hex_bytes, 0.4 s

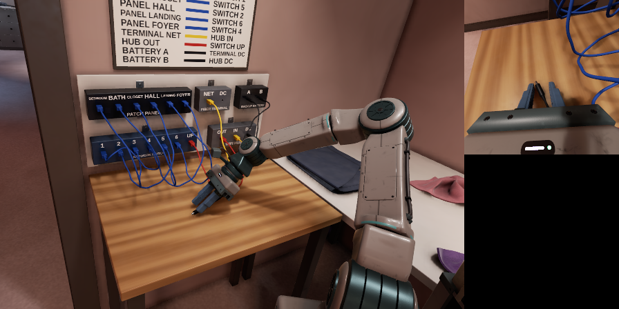R -37 530 707, -64 70 -31, -43 1 90, 30. Base. Camera 555, 5 45 89, 99 -11 0

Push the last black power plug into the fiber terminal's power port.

7B67F6852800800800BB3800800800
